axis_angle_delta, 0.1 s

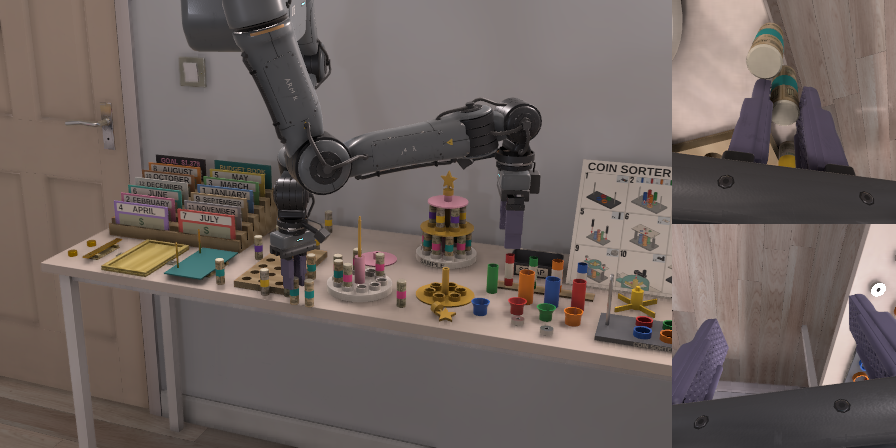R 483 -87 287, 0 0 -100, 0 100 0, 94. L 40 202 55, 0 0 -100, -71 -71 0, 22. Base. Camera 309 -1626 824, -9 94 -32, 100 9 -1

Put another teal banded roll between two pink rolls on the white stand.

left position: 0.0 0.0 0.0; gripper: 1.7
